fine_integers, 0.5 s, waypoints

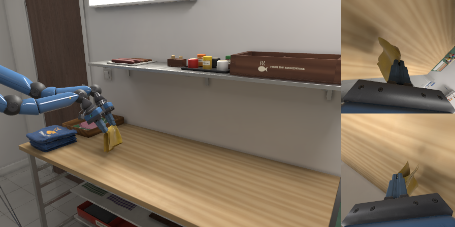R 758 28 187, 51 -13 -85, -80 28 -53, 2. L 797 128 183, 40 -39 -83, 80 -30 53, 4. Base. Camera 891 -1428 724, 15 94 -30, 99 -16 -2
75812,2835,18672,-15847,22124,-5970,224,79693,12818,18303,21491,13901,1820,352,0,0,0

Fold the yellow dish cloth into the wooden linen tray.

75911,2682,18595,-15861,22114,-5933,52,79779,12694,18245,21424,13973,1901,576,-3512,2940,-474
